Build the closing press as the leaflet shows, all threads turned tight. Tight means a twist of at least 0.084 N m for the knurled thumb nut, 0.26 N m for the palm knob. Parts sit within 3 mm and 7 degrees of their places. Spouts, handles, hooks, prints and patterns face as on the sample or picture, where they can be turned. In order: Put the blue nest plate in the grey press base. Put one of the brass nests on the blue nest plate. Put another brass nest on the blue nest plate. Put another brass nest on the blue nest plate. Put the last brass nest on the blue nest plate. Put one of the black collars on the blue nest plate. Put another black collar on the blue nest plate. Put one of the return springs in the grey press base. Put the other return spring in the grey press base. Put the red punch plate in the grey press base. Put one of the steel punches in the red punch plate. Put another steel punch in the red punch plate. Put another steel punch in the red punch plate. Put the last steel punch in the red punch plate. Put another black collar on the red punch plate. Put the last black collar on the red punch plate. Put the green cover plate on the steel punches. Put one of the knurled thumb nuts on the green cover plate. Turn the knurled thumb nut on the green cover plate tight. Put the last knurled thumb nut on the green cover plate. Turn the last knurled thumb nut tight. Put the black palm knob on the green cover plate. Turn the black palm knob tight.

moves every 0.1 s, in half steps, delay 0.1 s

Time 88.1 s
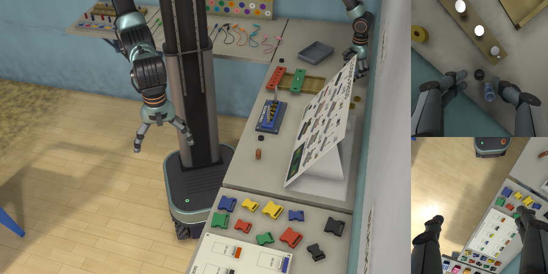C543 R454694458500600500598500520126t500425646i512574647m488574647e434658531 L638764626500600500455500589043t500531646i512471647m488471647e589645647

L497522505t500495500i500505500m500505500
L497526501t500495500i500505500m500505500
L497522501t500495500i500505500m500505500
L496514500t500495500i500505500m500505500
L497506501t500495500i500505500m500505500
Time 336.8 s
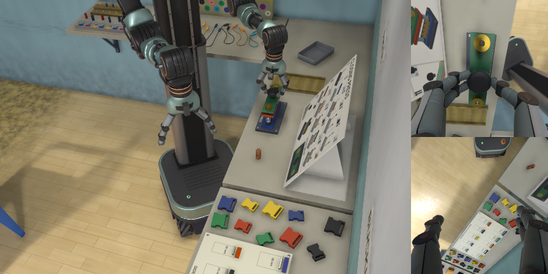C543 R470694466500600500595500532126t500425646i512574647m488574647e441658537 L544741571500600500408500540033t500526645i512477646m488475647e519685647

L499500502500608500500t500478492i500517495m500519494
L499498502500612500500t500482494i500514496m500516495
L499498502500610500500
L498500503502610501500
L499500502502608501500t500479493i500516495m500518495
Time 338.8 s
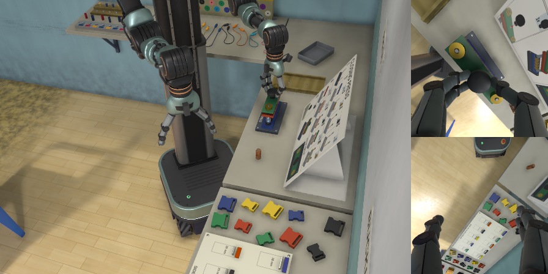C543 R470694466500600500595500532126t500425646i512574647m488574647e441658537 L544741572500600500550500413033t500526645i512477646m488476647e520685648

Lm500516495
Lt500486496i500510497m500512497
L499500502500496500500t500495499i500504499m500504499
L499500502500494500500t500501500i500499500m500499500
L499500502500492500500t500502500i500498500m500498500
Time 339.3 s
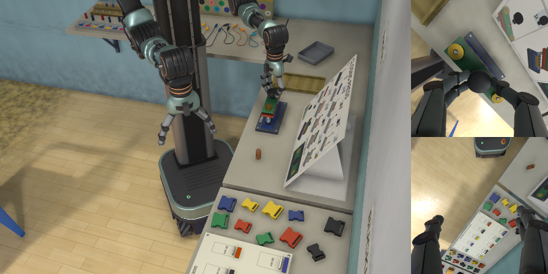C543 R470694466500600500595500532126t500425646i512574647m488574647e441658537 L544741572500600500549500413035t500527645i512476646m488475647e520685648

L499500502500486500500t500503500i500497500m500497500
L498500503500452500500t500504500i500496500m500496500
L498498503500416500500t500506500i500492500m500493500
L496498503500396500500t500504500i500494500m500495500
L497498501501392498500t500501500m500497500
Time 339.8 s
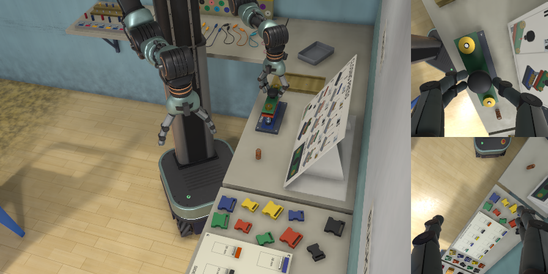C543 R470694466500600500595500532126t500425646i512574647m488574647e441658537 L544741572500600500581500441046t500533645i512470647m488469647e520685648

L497498501501392498500
L499498502498392499500
L499498502498390499500
L499498502500390500500
L497498501500392500500
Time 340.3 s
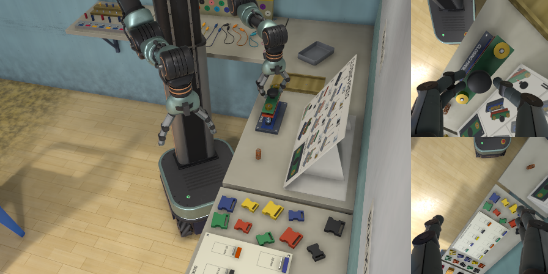C543 R470694466500600500595500532126t500425646i512574647m488574647e441658537 L544741572500600500594500534048t500533645i512468647m488467647e519685648

L497500501500394500500
L497500501500392500500
L497498501500390500500
L499498502500390500500
L500498500498392499500
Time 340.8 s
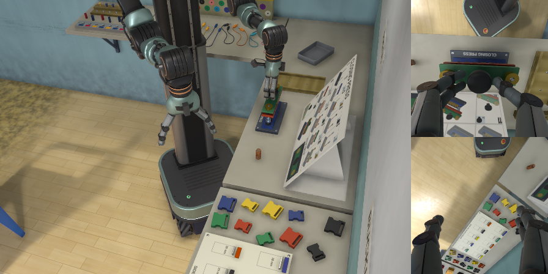C543 R470694466500600500595500532126t500425646i512574647m488574647e441658537 L543741572500600500525500597048t500533645i512468647m488467647e519685647

L500498500498390499500
L499498502500390500500
L499498502500392500500
L500498500500392500500
L500498500500392500500
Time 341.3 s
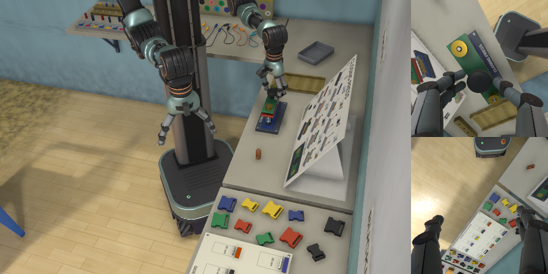C543 R470694466500600500595500532126t500425646i512574647m488574647e441658537 L544741572500600500434500575048t500533645i512468647m488467647e519685647

L500498500500390500500
L500500500500390500500
L501500503501392498500
L501498503501392498500
L499498502498390499500
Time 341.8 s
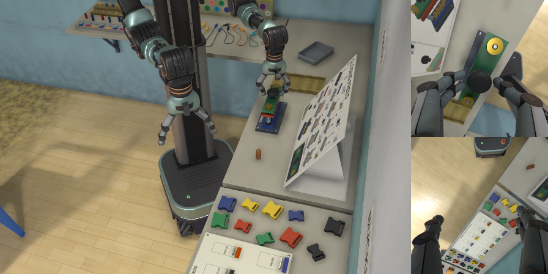C543 R470694466500600500595500532126t500425646i512574647m488574647e441658537 L544741571500600501401500487048t500533645i512468647m488467647e519685647

L499498502498392499500
L501498503500392500500
L501498503500390500500
L501498503500390500500
L500498504500392500500
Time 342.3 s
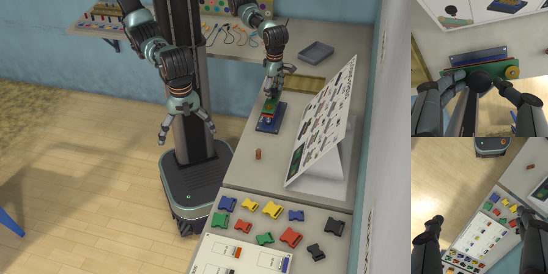C543 R470694466500600500595500532126t500425646i512574647m488574647e441658537 L544741571500600500455500411048t500533645i512468647m488467647e520685647

L498498503500398500500
L499500502500434500500
L499500502500474500500
L499498502
hold
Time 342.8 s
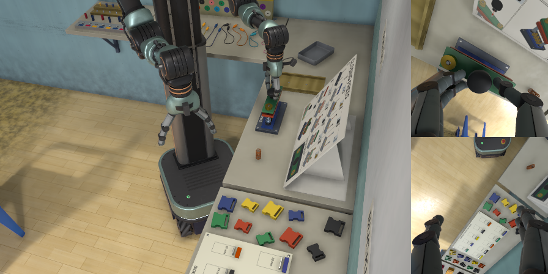C543 R470694466500600500595500532126t500425646i512574647m488574647e441658537 L544741572500600500513500401048t500533645i512468647m488467647e520685647

Lt500496500i500504500m500505500
L499498502500504500500t500495500i500505500m500506500
L499498502500506500500
L499498502498508499500t500495500i500505500m500506500
L499500502500514500500t500501500i500505500m500506500
L499500502500548500500t500501500i500505500m500501500
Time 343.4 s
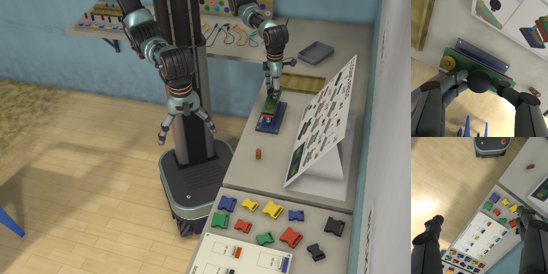C543 R470694466500600500595500532126t500425646i512574647m488574647e441658537 L544741572500600500509500400039t500529645i512472647m488473647e520685648

L500498500500584500500i500505500
L498498499500606500500i500502500
L498500499500610500500t500489497i500506498m500510497
L497500501500610500500t500481494i500513495m500516495
L497498501500610500500t500478492i500517494m500519494
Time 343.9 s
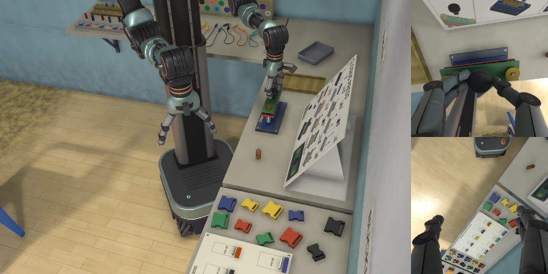C543 R470694466500600500595500532126t500425646i512574647m488574647e441658537 L544741571500600500443500418037t500529645i512476647m488474647e520685647

L497498501500612500500t500482494i500514495m500516495
L497498501500612500500t500479493i500515495m500518494
L496498503499608502500t500477492i500517494m500520494
L496498503499608502500t500475490i500519493m500522492
L497498501500608500500t500477492i500518494m500520493
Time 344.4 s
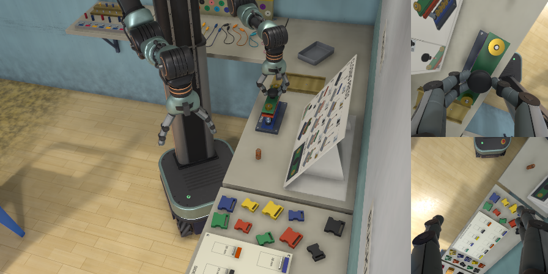C543 R470694466500600500595500532126t500425646i512574647m488574647e441658537 L544741571500600500400500502033t500527645i512477646m488476646e519685647

L496498503500610500500t500483495i500513496m500516496
L498498503500608500500t500480493i500515495m500518494
L498498503500608500500t500481494i500514496m500517495
L498498503500608500500t500478493i500516495m500519494
L498498503500610500500t500482494i500513496m500516495
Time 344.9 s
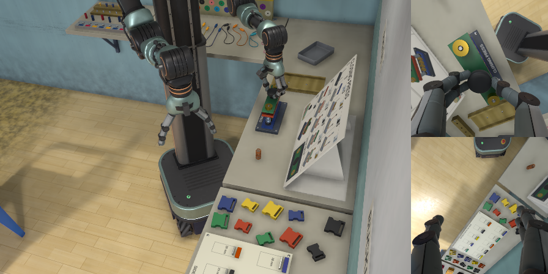C543 R470694466500600500595500532126t500425646i512574647m488574647e441658537 L544741571501600500446500584033t500527645i512477646m488476647e518685647

L498500503500610500500t500480493i500515495m500518494
L499500502502608501500t500477492i500517494m500520493
L499498502502610501500t500483494i500513496m500516495
L501498503500608500500t500480493i500515495m500518494
L500498504500608500500t500482494i500513496m500516495
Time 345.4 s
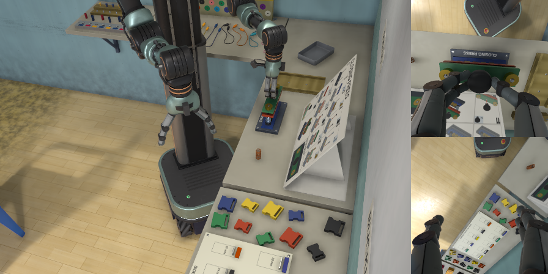C543 R470694466500600500595500532126t500425646i512574647m488574647e441658537 L544741572500600500540500592033t500527645i512477646m488476646e518685647

L501498503500608500500t500481494i500514496
L501498503500612500500t500482494i500513496
L501500503500612500500t500480493i500515495m500518494
L501500503500610500500t500477492i500517495m500520494
L502498501500608500500t500475490i500519493m500522492
